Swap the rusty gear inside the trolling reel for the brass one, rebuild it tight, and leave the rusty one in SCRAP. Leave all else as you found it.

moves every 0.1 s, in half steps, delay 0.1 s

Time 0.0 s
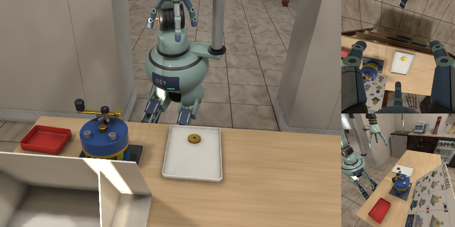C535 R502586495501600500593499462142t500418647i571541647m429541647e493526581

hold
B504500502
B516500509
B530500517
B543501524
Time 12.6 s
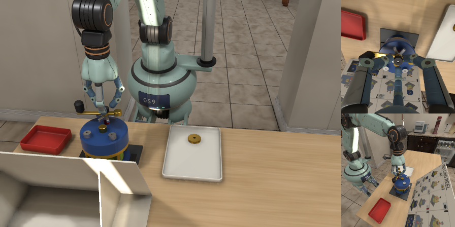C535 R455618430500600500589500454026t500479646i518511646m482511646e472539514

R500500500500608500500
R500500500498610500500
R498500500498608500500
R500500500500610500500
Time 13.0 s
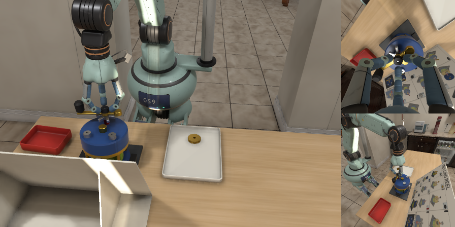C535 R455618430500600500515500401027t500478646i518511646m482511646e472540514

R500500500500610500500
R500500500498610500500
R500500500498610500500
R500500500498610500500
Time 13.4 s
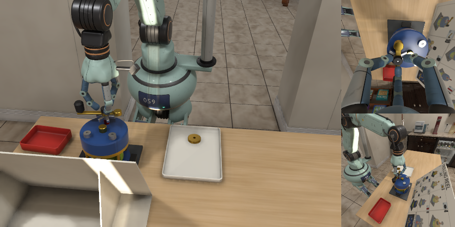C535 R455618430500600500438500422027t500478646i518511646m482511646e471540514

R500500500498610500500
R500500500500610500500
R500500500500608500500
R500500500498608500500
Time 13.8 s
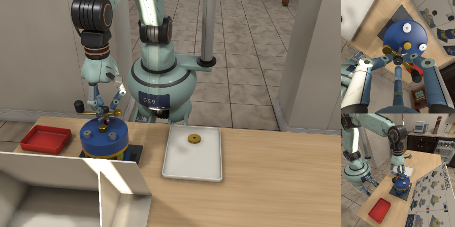C535 R455618430500600500400500494027t500478646i518511646m482511646e471540514

R500500500498610500500
R500500500498610500500
R500500500500608500500
R500502500500608500500
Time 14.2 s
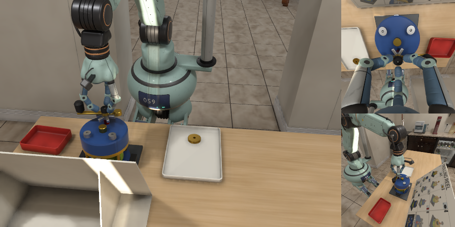C535 R455618430500600500428500569027t500478646i518511646m482511646e471540514

R500504500498610500500
R500504500498600500500
R500502500500562500500
R500502500500522500500
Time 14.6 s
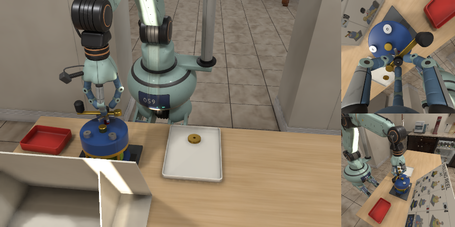C535 R455618430500600500490500599027t500478646i518511646m482511646e471539514

hold
hold
R500502500500482500500t500505500i496498500m503498500
R500502500500462500500
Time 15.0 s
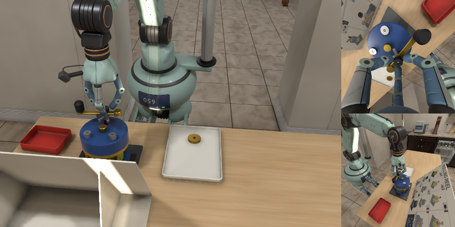C535 R455619430500600500498500600027t500478646i518511646m482511646e471540514

R500502500502440500500i496497500m504498500
R500500500502420500500t500500501i496497500m504498500
R500500500500406500500t500502499i498498499m502499499
R500500500500396500500t500507496i492495495m508495495
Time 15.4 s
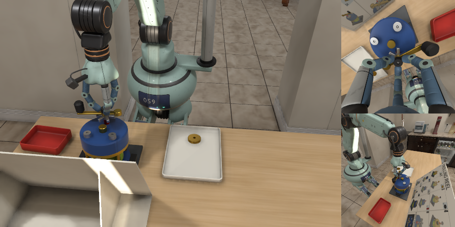C535 R455619430500600500450500586020t500482647i515509647m484509647e471540513

R500500500500390500500t500512494i486492491m514492491
R500500500502390500500t500513494i485490491m515492491
R500498500502390500500
R500498500500390500500
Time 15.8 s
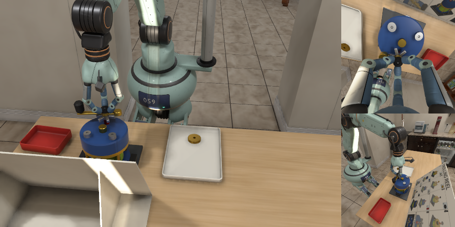C535 R455619430500600500402500522017t500483646i513509646m485507645e471540514

R500498500500390500500i487489492
R500498500502390500500
R500498500502390500500
R500498500500390500500
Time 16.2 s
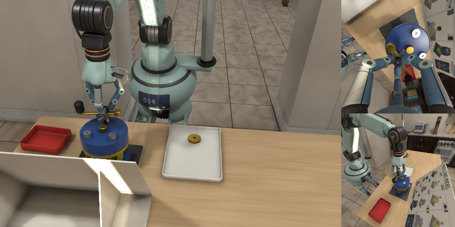C535 R455619430500600500418500443017t500483646i513509646m485507645e471540514

R500498500500390500500
R500498500502392500500
R500498500502392500500
R500498500502390500500
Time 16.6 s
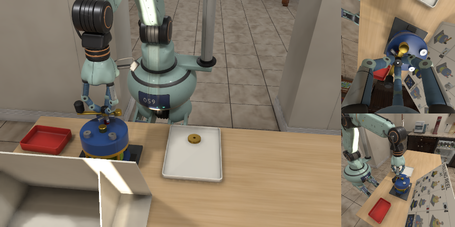C535 R455619430500600500486500401017t500483646i513509646m485507645e471540514

R500498500500390500500t500513494i488489492m515494493
R500498500500390500500
R500498500502390500500
R500500500502392500500
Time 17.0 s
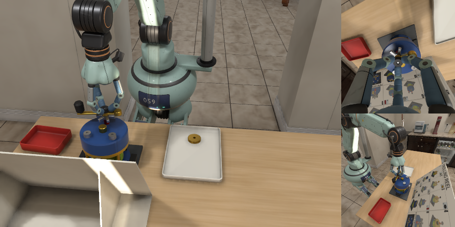C535 R455619430500600500564500423017t500483646i514509646m486508646e471540514

R500500500500390500500
R500498500500390500500
R500498500502392500500
R500500500502392500500
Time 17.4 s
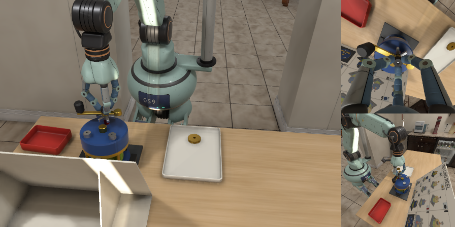C535 R455619430500600500600500496017t500483646i514508646m486508646e471540514

R500500500500392500500
R500498500500392500500
R500498500500390500500
R500500500500396500500
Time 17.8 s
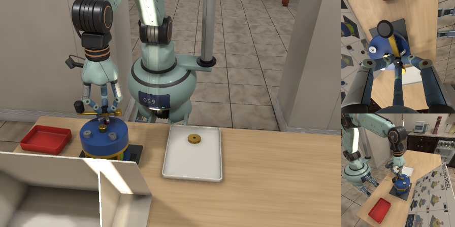C535 R455619430500600500571500570017t500483646i514509646m486508646e471540514

R500498500500436500500
Ri487489492m513492493
hold
R500500500500500500500
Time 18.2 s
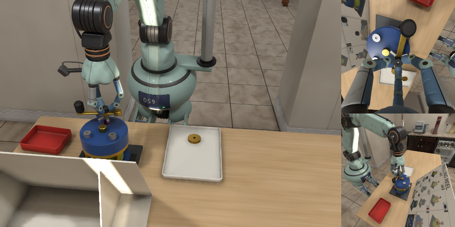C535 R455619430500600500539500592017t500483646i514508646m486508646e471540514

hold
R500498500500502500500t500510496i490491494m510494495
R500496498500518500500t500503498i496497498m504498498
R500494498500536500500t500499500i501501500m499501500
R498492500500560500500t500497500i502502500m497501500
R498492500500580500500
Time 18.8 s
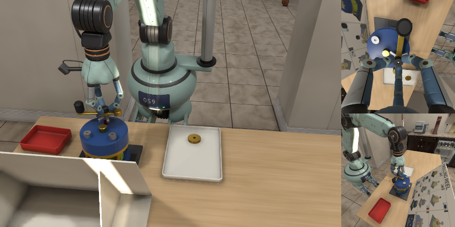C535 R455619430500600500548500588018t500483646i515509646m486510646e471540514

R500496500500598500500
R502500500500612500500t500499500i501500500
R500502500498616500500t500499500i501500500m499500500
R500500500498618500500t500499500i501500500
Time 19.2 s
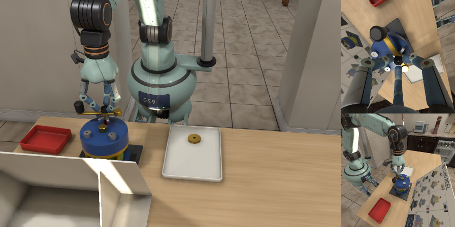C535 R455617430500600500591500541023t500480646i517510646m483510646e471540514

R500500500500620500500i501501500m499501500
R500500500500618500500
R500500500500618500500
R500500500500618500500m499500500
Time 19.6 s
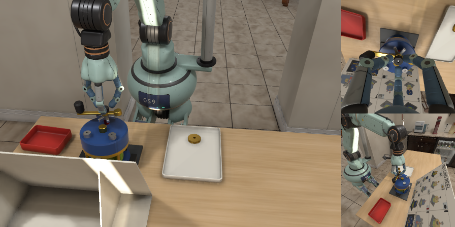C535 R455618430500600500584500445025t500479646i518511646m482511646e471540514

R500500500500618500500
R500500500498618500500
R500500500498620500500
R500500500500618500500
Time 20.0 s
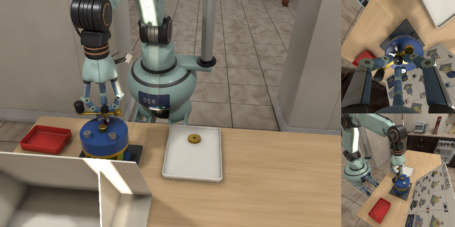C535 R455618430500600500509500400026t500479646i518511646m482511646e471540514

R500500500500616500500
R500500500498616500500
R500500500498618500500
R500500500500618500500
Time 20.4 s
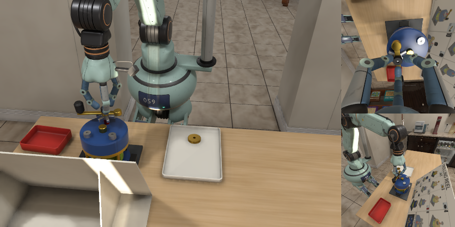C535 R455618430500600500428500431026t500479646i518511646m481511646e471540514

R500500500500618500500
R500500500498618500500
R500500500498618500500
R500500500500618500500
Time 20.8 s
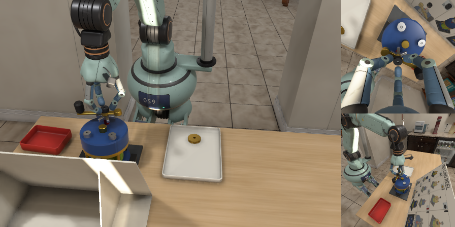C535 R455618430500600500401500513026t500479646i518511646m481511646e471540514

R500502500500618500500
R500502500498618502500
R500502500498618502500
R500504500500610500500
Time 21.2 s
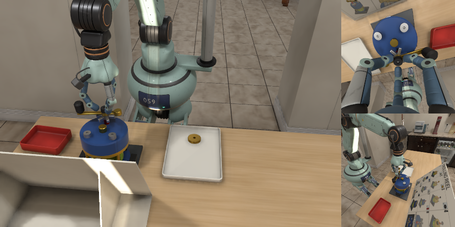C535 R455618430500600500439500579026t500479646i518511646m481511646e471540514

R500504500500570500500
hold
hold
R500500500500500500500
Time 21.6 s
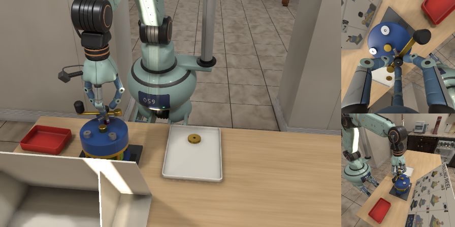C535 R455618430500600500499500600026t500479646i518511646m481511646e471540513

hold
R500500500500496500500t500504500i496497500m503498500
R500502500500482500500
R500502500500464500500t500504500m503498500
